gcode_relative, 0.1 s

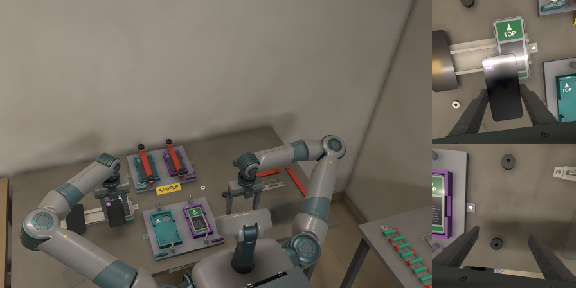R 402 -195 75, 0 1 -100, -13 -99 -1, 101. L 572 280 88, 0 1 -100, -9 -100 -1, 64. Base. Camera -544 415 1379, 68 -34 -65, -41 -91 5

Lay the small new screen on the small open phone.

T1 G91 G1 X-2.7 Y-24.2 Z-1.8
T2 G91 G1 X-8.4 Y-22.5 Z3.6 A0.1 B0.0 C-0.1 S59.5
